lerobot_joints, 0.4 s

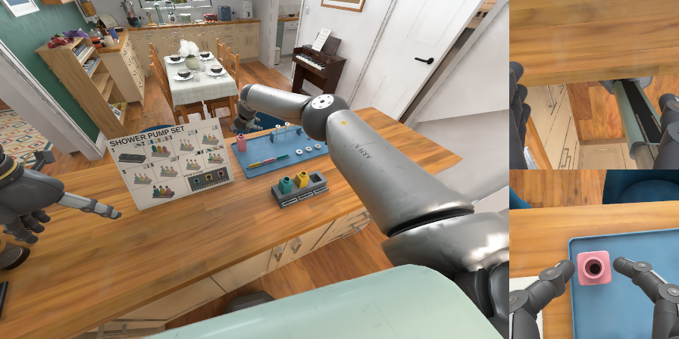R joints 93 5 -116 39 -45 2 -147, 857 -106 1079, 57 7 -82, 15 -99 2, 37, tips 0 -28 145, 23 102 129, 0 27 146, -23 103 129. L joints 159 61 -137 132 -84 32 -120, 376 331 1239, 0 0 -100, 0 -100 0, 126, tips 0 76 145, 23 -74 147, 0 -74 147, -23 -74 147. Torso joints 865. Base. Camera 133 -15 1590, 65 -15 -75, -22 -98 0
{"right_j1.pos": 93.2, "right_j2.pos": 5.5, "right_j3.pos": -115.8, "right_j4.pos": 39.0, "right_j5.pos": -45.0, "right_j6.pos": 2.4, "right_j7.pos": -146.8, "right_grip.pos": 29, "right_thumb_x.pos": 0.0, "right_thumb_y.pos": -28.3, "right_thumb_z.pos": 144.8, "right_index_x.pos": 23.0, "right_index_y.pos": 102.2, "right_index_z.pos": 129.1, "right_middle_x.pos": 0.0, "right_middle_y.pos": 26.5, "right_middle_z.pos": 146.2, "right_ring_x.pos": -23.0, "right_ring_y.pos": 102.5, "right_ring_z.pos": 129.3, "left_j1.pos": 159.2, "left_j2.pos": 60.9, "left_j3.pos": -137.1, "left_j4.pos": 132.4, "left_j5.pos": -84.0, "left_j6.pos": 32.0, "left_j7.pos": -120.0, "left_grip.pos": 100, "left_thumb_x.pos": 0.0, "left_thumb_y.pos": 75.7, "left_thumb_z.pos": 144.9, "left_index_x.pos": 23.0, "left_index_y.pos": -74.1, "left_index_z.pos": 146.5, "left_middle_x.pos": 0.0, "left_middle_y.pos": -74.1, "left_middle_z.pos": 146.5, "left_ring_x.pos": -23.0, "left_ring_y.pos": -74.1, "left_ring_z.pos": 146.5, "t1.pos": 865.4, "forward.pos": 0.0, "left.pos": 0.0, "turn_left.pos": 0.0}

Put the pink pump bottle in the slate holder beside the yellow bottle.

{"right_j1.pos": 91.0, "right_j2.pos": 4.9, "right_j3.pos": -116.7, "right_j4.pos": 38.3, "right_j5.pos": -43.2, "right_j6.pos": 1.2, "right_j7.pos": -146.9, "right_grip.pos": 28, "right_thumb_x.pos": 0.0, "right_thumb_y.pos": -26.3, "right_thumb_z.pos": 144.8, "right_index_x.pos": 23.0, "right_index_y.pos": 102.7, "right_index_z.pos": 128.9, "right_middle_x.pos": 0.0, "right_middle_y.pos": 26.0, "right_middle_z.pos": 146.2, "right_ring_x.pos": -23.0, "right_ring_y.pos": 102.5, "right_ring_z.pos": 129.5, "left_j1.pos": 159.2, "left_j2.pos": 60.9, "left_j3.pos": -137.2, "left_j4.pos": 132.4, "left_j5.pos": -84.0, "left_j6.pos": 32.0, "left_j7.pos": -120.0, "left_grip.pos": 100, "left_thumb_x.pos": 0.0, "left_thumb_y.pos": 75.8, "left_thumb_z.pos": 144.9, "left_index_x.pos": 23.0, "left_index_y.pos": -74.1, "left_index_z.pos": 146.5, "left_middle_x.pos": 0.0, "left_middle_y.pos": -74.1, "left_middle_z.pos": 146.5, "left_ring_x.pos": -23.0, "left_ring_y.pos": -74.1, "left_ring_z.pos": 146.5, "t1.pos": 865.4, "forward.pos": 0.0, "left.pos": -0.2, "turn_left.pos": 0.0}
